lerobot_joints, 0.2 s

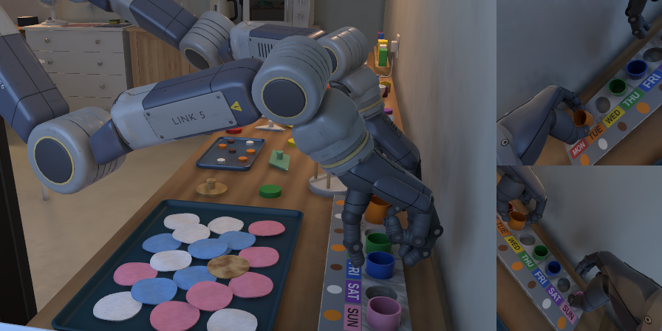R joints 10 51 2 56 18 -75 -32, 678 -254 83, 0 0 -100, 94 35 0, 44, tips 15 17 125, 24 76 125, 7 76 125, -10 40 66, -21 39 60. L joints -14 69 -42 27 27 -63 25, 679 -39 51, -16 3 -99, -97 16 16, 29, tips 16 -24 125, 24 -67 125, 6 -68 125, -10 -43 56, -22 -42 51. Torso joints 546. Base. Camera 646 -797 384, -21 91 -35, 97 22 -1
{"right_j1.pos": 10.2, "right_j2.pos": 51.3, "right_j3.pos": 2.0, "right_j4.pos": 56.1, "right_j5.pos": 17.9, "right_j6.pos": -75.3, "right_j7.pos": -32.0, "right_grip.pos": 46, "right_thumb_x.pos": 14.7, "right_thumb_y.pos": 16.9, "right_thumb_z.pos": 124.7, "right_index_x.pos": 23.9, "right_index_y.pos": 76.3, "right_index_z.pos": 125.3, "right_middle_x.pos": 6.7, "right_middle_y.pos": 76.3, "right_middle_z.pos": 125.1, "right_ring_x.pos": -9.7, "right_ring_y.pos": 40.3, "right_ring_z.pos": 66.1, "right_little_x.pos": -21.3, "right_little_y.pos": 38.7, "right_little_z.pos": 59.6, "left_j1.pos": -14.0, "left_j2.pos": 68.8, "left_j3.pos": -42.1, "left_j4.pos": 26.6, "left_j5.pos": 27.2, "left_j6.pos": -63.4, "left_j7.pos": 24.8, "left_grip.pos": 30, "left_thumb_x.pos": 15.7, "left_thumb_y.pos": -23.8, "left_thumb_z.pos": 124.6, "left_index_x.pos": 23.9, "left_index_y.pos": -66.9, "left_index_z.pos": 125.3, "left_middle_x.pos": 6.5, "left_middle_y.pos": -68.1, "left_middle_z.pos": 124.8, "left_ring_x.pos": -10.0, "left_ring_y.pos": -43.3, "left_ring_z.pos": 55.5, "left_little_x.pos": -21.9, "left_little_y.pos": -41.8, "left_little_z.pos": 50.9, "t1.pos": 546.4, "forward.pos": 0.0, "left.pos": 0.0, "turn_left.pos": 0.0}

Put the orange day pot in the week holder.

{"right_j1.pos": 10.2, "right_j2.pos": 51.3, "right_j3.pos": 1.9, "right_j4.pos": 56.0, "right_j5.pos": 17.9, "right_j6.pos": -75.3, "right_j7.pos": -32.0, "right_grip.pos": 46, "right_thumb_x.pos": 14.8, "right_thumb_y.pos": 17.0, "right_thumb_z.pos": 124.8, "right_index_x.pos": 23.9, "right_index_y.pos": 76.4, "right_index_z.pos": 125.2, "right_middle_x.pos": 6.8, "right_middle_y.pos": 76.2, "right_middle_z.pos": 125.2, "right_ring_x.pos": -9.7, "right_ring_y.pos": 40.4, "right_ring_z.pos": 65.6, "right_little_x.pos": -20.7, "right_little_y.pos": 39.3, "right_little_z.pos": 59.8, "left_j1.pos": -11.9, "left_j2.pos": 65.6, "left_j3.pos": -43.4, "left_j4.pos": 32.9, "left_j5.pos": 24.4, "left_j6.pos": -62.0, "left_j7.pos": 27.8, "left_grip.pos": 15, "left_thumb_x.pos": 17.0, "left_thumb_y.pos": -36.8, "left_thumb_z.pos": 122.1, "left_index_x.pos": 22.7, "left_index_y.pos": -60.3, "left_index_z.pos": 123.9, "left_middle_x.pos": 6.4, "left_middle_y.pos": -62.8, "left_middle_z.pos": 123.0, "left_ring_x.pos": -10.1, "left_ring_y.pos": -43.6, "left_ring_z.pos": 55.3, "left_little_x.pos": -21.3, "left_little_y.pos": -41.3, "left_little_z.pos": 51.2, "t1.pos": 546.3, "forward.pos": 0.0, "left.pos": 0.0, "turn_left.pos": 0.0}
